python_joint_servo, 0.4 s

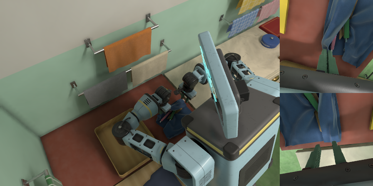R joints 91 37 -83 124 73 -94 -6, 373 -127 90, -1 0 -100, 100 1 -1, 30. L joints 95 24 -86 111 -106 93 -1, 402 59 85, -1 0 -100, -100 -6 1, 2. Torso joints 444. Base. Camera -16 511 1220, 45 -32 -83, -61 -79 -3
right.servo_j([1.593, 0.653, -1.443, 2.160, 1.283, -1.647, -0.107])
right.gripper.move(0.030)
left.servo_j([1.654, 0.426, -1.505, 1.943, -1.842, 1.618, -0.013])
left.gripper.move(0.002)
torso.move(0.444)
base.move(0.000, 0.000, 0.000)

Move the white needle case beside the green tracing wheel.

right.servo_j([1.597, 0.642, -1.441, 2.153, 1.287, -1.651, -0.098])
left.servo_j([1.660, 0.423, -1.501, 1.927, -1.838, 1.618, -0.025])
left.gripper.move(0.003)
base.move(0.000, 0.000, -0.001)
